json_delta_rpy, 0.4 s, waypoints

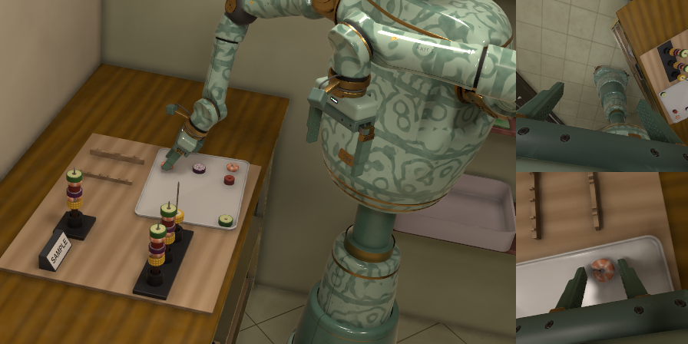R 242 -576 41, 38 -32 -87, -66 -75 0, 47. L 410 211 560, 0 0 -100, 0 -100 0, 110. Base. Camera 1271 1033 1254, -54 -64 -54, -80 58 12

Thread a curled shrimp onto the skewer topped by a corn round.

{"right": {"position": {"x": -0.1, "y": 0.3, "z": -7.9}, "rotation": {"roll": -0.1, "pitch": 0.5, "yaw": 0.0}, "grip": 0.39}, "left": {"position": {"x": 0.1, "y": 0.1, "z": 0.0}}, "base": {"forward": 0.1, "left": -0.1, "turn_left": 0.0}}
